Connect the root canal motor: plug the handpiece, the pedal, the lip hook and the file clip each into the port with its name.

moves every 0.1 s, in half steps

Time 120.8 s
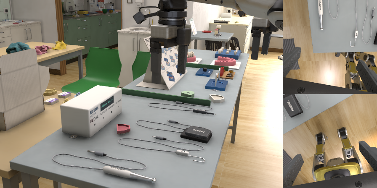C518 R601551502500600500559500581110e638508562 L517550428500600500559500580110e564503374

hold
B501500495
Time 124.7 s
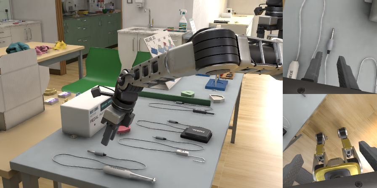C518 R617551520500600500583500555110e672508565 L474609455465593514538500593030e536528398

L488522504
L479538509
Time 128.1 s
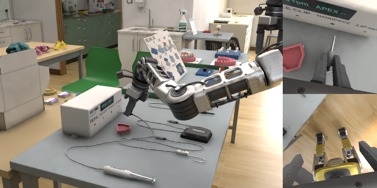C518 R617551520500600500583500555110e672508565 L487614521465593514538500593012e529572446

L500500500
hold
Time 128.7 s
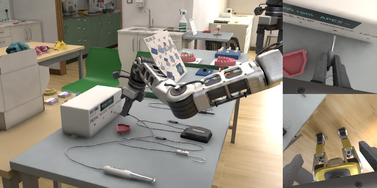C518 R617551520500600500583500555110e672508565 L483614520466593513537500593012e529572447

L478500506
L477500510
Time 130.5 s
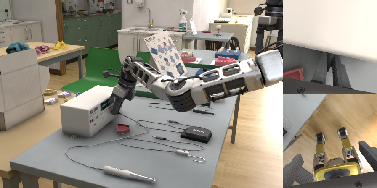C518 R617551520500600500583500555110e672508565 L474614524466593513537500593012e529569455

L500500500
hold
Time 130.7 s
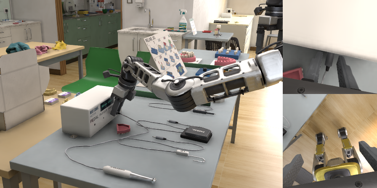C518 R617551520500600500583500555110e672508565 L474614524466593514537500593029e530570454

hold
hold
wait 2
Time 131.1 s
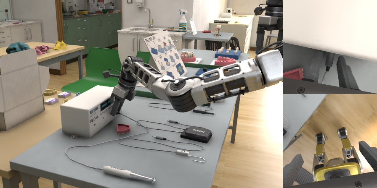C518 R617551520500600500583500555110e672508565 L474614524466593514537500593029e530570454

L510476496e493490491
L525454493e489484478
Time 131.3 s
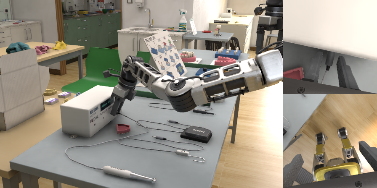C518 R617551520500600500583500555110e672508565 L475612523465593514537500593029e529569453

L553450492500502500500
L579462491
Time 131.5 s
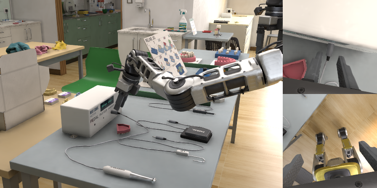C518 R617551520500600500583500555110e672508565 L480606522465593514537500593029e528568450

L599484491498504499500
L609504493498504499500
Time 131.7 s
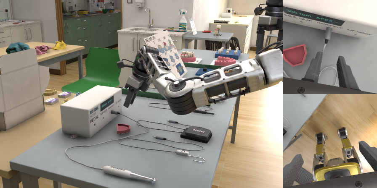C518 R617551520500600500583500555110e672508565 L490604521465593514539500592029e528569445

L613512494500504500500
L613514494500506500500
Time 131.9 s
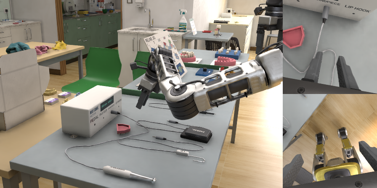C518 R617551520500600500583500555110e672508565 L502605520465592515540500592029e529571442

L613514494
L613514494499504497500
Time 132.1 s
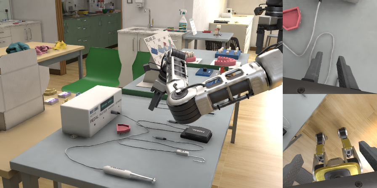C518 R617551520500600500583500555110e672508565 L514606519465592516542500591029e530574441

L610514495499506497500
L604512495e511520511
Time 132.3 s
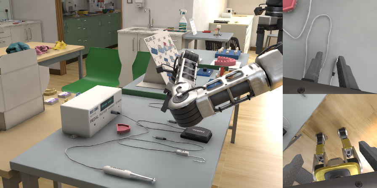C518 R617551520500600500583500555110e672508565 L523607519466593516543500590029e531577442

L581510497500504500500
L553506498
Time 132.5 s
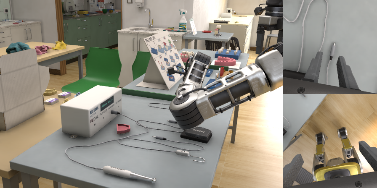C518 R617551520500600500583500555110e672508565 L535609518466592517545500589029e532578443

L529504499
L509502499
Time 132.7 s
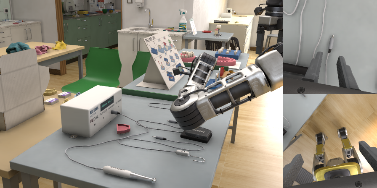C518 R617551520500600500583500555110e672508565 L539609518466593517545500589029e533579444

hold
hold
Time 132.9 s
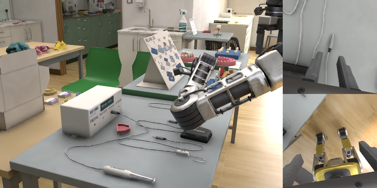C518 R617551520500600500583500555110e672508565 L539609518466593517545500589029e533579444

L489516506500500500492
L478532512
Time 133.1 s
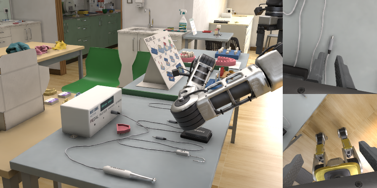C518 R617551520500600500583500555110e672508565 L537612519466593517545500589021e533580444

L472544515
L472546515501502498500
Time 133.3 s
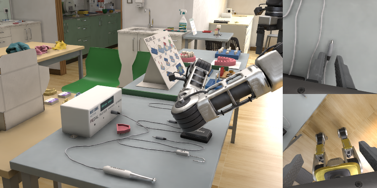C518 R617551520500600500583500555110e672508565 L534617520466593517545500589021e534580443

L478542511
L484532507
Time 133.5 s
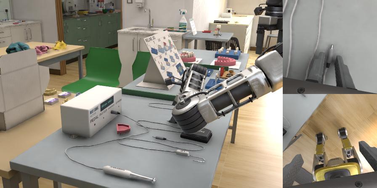C518 R617551520500600500583500555110e672508565 L532620521467593517546500589021e534581443

L494516504
hold
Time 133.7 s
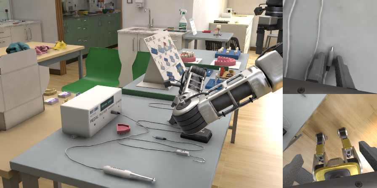C518 R617551520500600500583500555110e672508565 L532622522467593517546500589021e535582442

L500502500500500500479
hold
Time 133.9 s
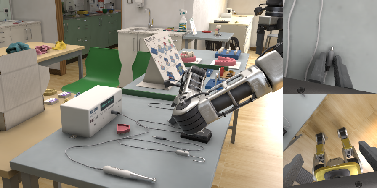C518 R617551520500600500583500555110e672508565 L531622522467593517546500589009e535582442

hold
hold
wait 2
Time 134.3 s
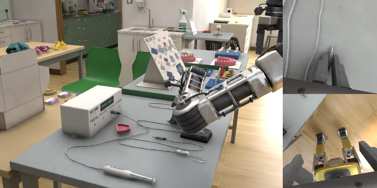C518 R617551520500600500583500555110e672508565 L532622522467593517546500589009e535582443

L500476500
L496448498
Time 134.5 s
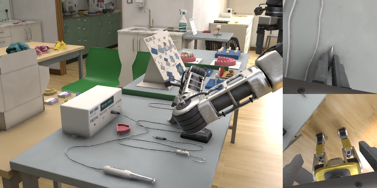C518 R617551520500600500583500555110e672508565 L532622521467593517546500589009e534581443

L475432488500498500500
L451436471
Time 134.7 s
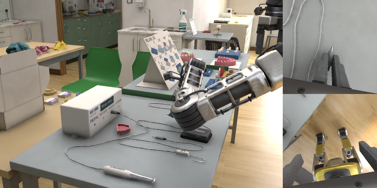C518 R617551520500600500583500555110e672508565 L530613521467593517546500589009e533579443

L425458456500496500500
L409484448500494500500
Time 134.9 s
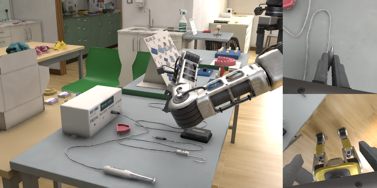C518 R617551520500600500583500555110e672508565 L522608516467593517544500590009e530575438

L403498445499494502500e487460436
L402500445499496502500
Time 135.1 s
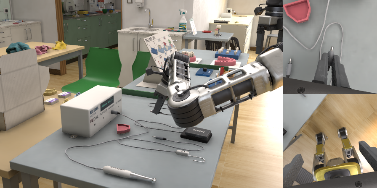C518 R617551520500600500583500555110e672508565 L511608510466593516542500591009e529571431

L402502445500496500500
L402502445500494500500
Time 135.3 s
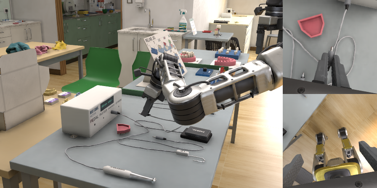C518 R617551520500600500583500555110e672508565 L503608506466593515542500591009e528567425

L402500445
L403502445500496500500
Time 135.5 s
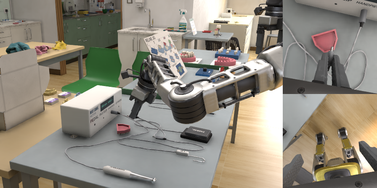C518 R617551520500600500583500555110e672508565 L490608499466593514540500592009e528564422

L408510456500496500500
L415520470499496502500
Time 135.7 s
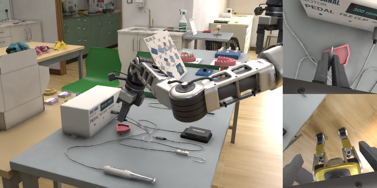C518 R617551520500600500583500555110e672508565 L479609494466593514538500592009e528563421

L435526484
L457526495
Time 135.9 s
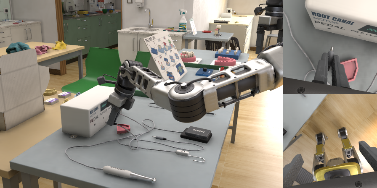C518 R617551520500600500583500555110e672508565 L472611492466593514537500593009e528564423

L478516500
hold
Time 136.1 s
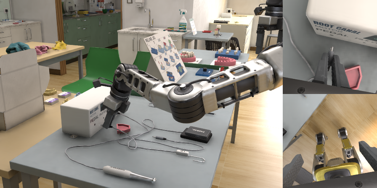C518 R617551520500600500583500555110e672508565 L469614492465593514537500593009e528565424

hold
hold
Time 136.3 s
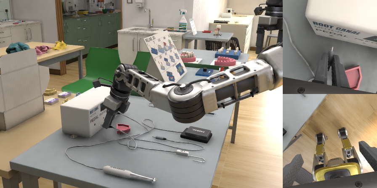C518 R617551520500600500583500555110e672508565 L469613492465593514537501593009e528565424

L492500499
L483498499
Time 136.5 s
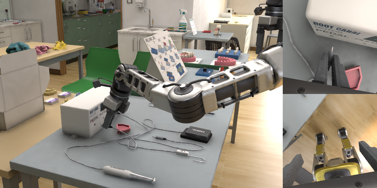C518 R617551520500600500583500555110e672508565 L468614492465593513537501593009e528565425

L480498501
L480500502
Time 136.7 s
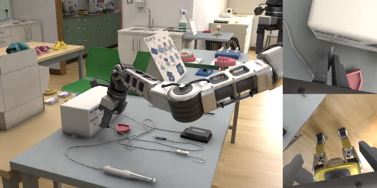C518 R617551520500600500583500555110e672508565 L466613492465593513537501593009e528565426

L477500508
L474500511
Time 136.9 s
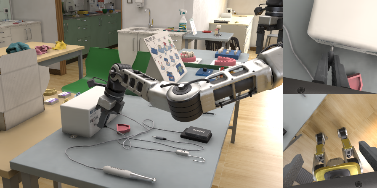C518 R617551520500600500583500555110e672508565 L464613492465593513537501593009e527566428

L474500511
L471500512502500501500
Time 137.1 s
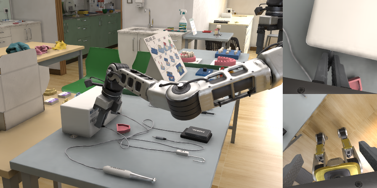C518 R617551520500600500583500555110e672508565 L462613493466593513537501593009e527566432

L477500510
hold
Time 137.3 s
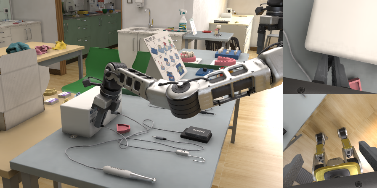C518 R618550520500600500583500555110e672508565 L461613493468594512537501593009e527566434

L479500509
hold
L481500510
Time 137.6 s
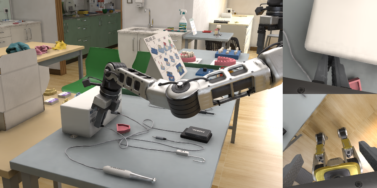C518 R618550520500600500583500555110e672508565 L461613493469594512537501593009e527566434

L489500506
L497500503
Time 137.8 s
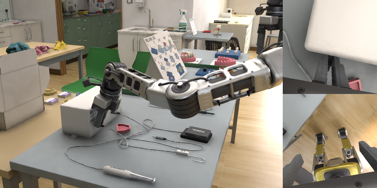C518 R617551520500600500583500555110e672508565 L461613493468594512537501593009e527566433

L501500503
L504500502
